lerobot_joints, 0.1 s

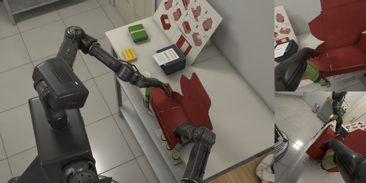R joints 73 29 -77 82 105 -68 -54, 484 -35 889, -1 4 -100, -16 99 4, 12, tips 16 34 123, 24 62 124, 6 60 124, -10 44 55, -22 42 51. L joints 72 69 -89 126 37 -50 93, 466 199 896, 12 -40 -91, -98 -18 -5, 96, tips 15 11 123, 21 -104 124, 4 -106 125, -13 -106 122, -28 -102 103. Torso joints 396. Base. Camera 89 -696 2244, 18 58 -80, 95 -32 -2
{"right_j1.pos": 72.8, "right_j2.pos": 29.2, "right_j3.pos": -76.6, "right_j4.pos": 81.9, "right_j5.pos": 105.4, "right_j6.pos": -67.6, "right_j7.pos": -54.1, "right_grip.pos": 13, "right_thumb_x.pos": 16.4, "right_thumb_y.pos": 33.5, "right_thumb_z.pos": 123.5, "right_index_x.pos": 23.9, "right_index_y.pos": 61.8, "right_index_z.pos": 124.2, "right_middle_x.pos": 6.2, "right_middle_y.pos": 59.6, "right_middle_z.pos": 123.8, "right_ring_x.pos": -10.0, "right_ring_y.pos": 43.7, "right_ring_z.pos": 55.5, "right_little_x.pos": -21.8, "right_little_y.pos": 42.0, "right_little_z.pos": 50.7, "left_j1.pos": 71.7, "left_j2.pos": 68.7, "left_j3.pos": -88.6, "left_j4.pos": 125.7, "left_j5.pos": 37.5, "left_j6.pos": -49.7, "left_j7.pos": 92.9, "left_grip.pos": 100, "left_thumb_x.pos": 15.0, "left_thumb_y.pos": 11.5, "left_thumb_z.pos": 123.0, "left_index_x.pos": 21.5, "left_index_y.pos": -104.5, "left_index_z.pos": 124.5, "left_middle_x.pos": 3.9, "left_middle_y.pos": -105.5, "left_middle_z.pos": 125.4, "left_ring_x.pos": -12.7, "left_ring_y.pos": -105.8, "left_ring_z.pos": 121.6, "left_little_x.pos": -27.9, "left_little_y.pos": -102.3, "left_little_z.pos": 103.4, "t1.pos": 395.6, "forward.pos": 0.0, "left.pos": 0.0, "turn_left.pos": 0.0}

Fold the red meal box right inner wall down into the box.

{"right_j1.pos": 72.9, "right_j2.pos": 29.2, "right_j3.pos": -76.8, "right_j4.pos": 82.0, "right_j5.pos": 105.2, "right_j6.pos": -67.7, "right_j7.pos": -53.9, "right_grip.pos": 11, "right_thumb_x.pos": 15.8, "right_thumb_y.pos": 34.2, "right_thumb_z.pos": 123.3, "right_index_x.pos": 23.8, "right_index_y.pos": 62.2, "right_index_z.pos": 124.6, "right_middle_x.pos": 6.1, "right_middle_y.pos": 59.4, "right_middle_z.pos": 123.7, "right_ring_x.pos": -10.0, "right_ring_y.pos": 41.9, "right_ring_z.pos": 60.4, "right_little_x.pos": -21.1, "right_little_y.pos": 40.5, "right_little_z.pos": 55.3, "left_j1.pos": 71.7, "left_j2.pos": 68.7, "left_j3.pos": -88.6, "left_j4.pos": 125.7, "left_j5.pos": 37.5, "left_j6.pos": -49.7, "left_j7.pos": 92.9, "left_grip.pos": 100, "left_thumb_x.pos": 15.4, "left_thumb_y.pos": 11.6, "left_thumb_z.pos": 122.8, "left_index_x.pos": 21.5, "left_index_y.pos": -104.7, "left_index_z.pos": 124.4, "left_middle_x.pos": 4.0, "left_middle_y.pos": -105.7, "left_middle_z.pos": 125.4, "left_ring_x.pos": -12.6, "left_ring_y.pos": -105.0, "left_ring_z.pos": 121.6, "left_little_x.pos": -28.1, "left_little_y.pos": -103.9, "left_little_z.pos": 103.3, "t1.pos": 395.6, "forward.pos": -0.2, "left.pos": 0.0, "turn_left.pos": 0.0}
